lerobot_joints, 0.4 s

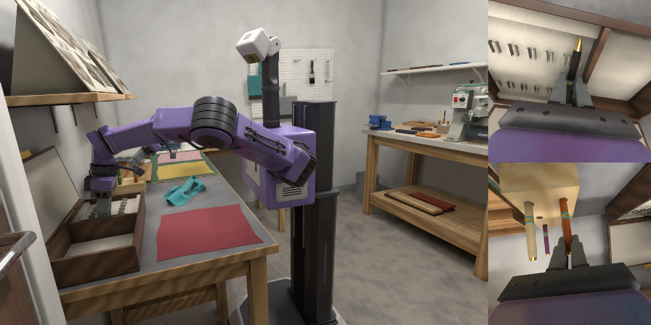R joints 144 56 47 126 -102 -53 82, 564 -177 132, 80 19 -57, -24 97 0, 12. L joints 126 25 53 81 -37 -84 71, 600 150 60, 18 1 -98, -6 100 0, 17. Torso joints 575. Base. Camera 368 906 376, -22 -94 -26, -97 24 -5
{"right_j1.pos": 144.2, "right_j2.pos": 56.3, "right_j3.pos": 46.5, "right_j4.pos": 125.6, "right_j5.pos": -101.8, "right_j6.pos": -52.7, "right_j7.pos": 82.2, "right_grip.pos": 13, "left_j1.pos": 126.2, "left_j2.pos": 25.3, "left_j3.pos": 52.8, "left_j4.pos": 81.4, "left_j5.pos": -37.4, "left_j6.pos": -84.3, "left_j7.pos": 71.3, "left_grip.pos": 18, "t1.pos": 575.3, "forward.pos": 0.0, "left.pos": 0.0, "turn_left.pos": 0.0}

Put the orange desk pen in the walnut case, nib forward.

{"right_j1.pos": 147.2, "right_j2.pos": 56.4, "right_j3.pos": 49.6, "right_j4.pos": 123.6, "right_j5.pos": -92.4, "right_j6.pos": -55.3, "right_j7.pos": 76.8, "right_grip.pos": 7, "left_j1.pos": 130.7, "left_j2.pos": 25.5, "left_j3.pos": 54.0, "left_j4.pos": 83.6, "left_j5.pos": -35.6, "left_j6.pos": -87.2, "left_j7.pos": 74.3, "left_grip.pos": 18, "t1.pos": 575.2, "forward.pos": 0.0, "left.pos": 0.0, "turn_left.pos": 0.0}
